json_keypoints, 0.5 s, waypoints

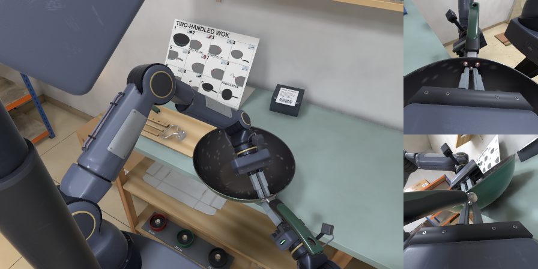R 424 -128 55, 48 87 10, 78 -37 -51, 7. L 447 -104 67, -49 -67 -55, -79 61 -5, 8. Base. Camera -70 -199 746, 64 38 -67, 51 -86 0
{"right": {"points": [366.1, -232.3, 43.2, 413.6, -122.9, 61.9, 434.7, -133.1, 48.1]}, "left": {"points": [505.4, -23.0, 133.8, 435.6, -95.4, 66.7, 457.8, -112.6, 68.2]}, "base": [0.0, 0.0, 0.000]}

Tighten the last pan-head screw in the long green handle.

{"right": {"points": [362.4, -225.0, 48.4, 417.2, -118.3, 60.6, 437.1, -130.4, 53.1]}, "left": {"points": [497.0, -22.5, 129.8, 437.6, -102.2, 61.8, 450.9, -115.5, 68.8]}}
